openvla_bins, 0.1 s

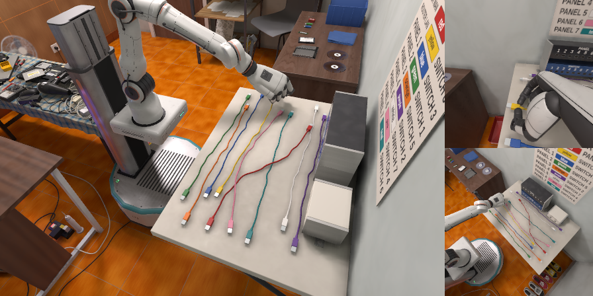R 240 -233 1113, 34 28 90, 82 39 -43, 0, tips 25 51 154, 26 82 156, 9 62 90, -14 58 81, -31 59 73. Base. Camera 698, -5 -68 -73

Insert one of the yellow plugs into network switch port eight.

128 128 128 128 128 128 0 128 128 128 128 128 128 128 128 128 128 128 128 128 128 128 128 128 128
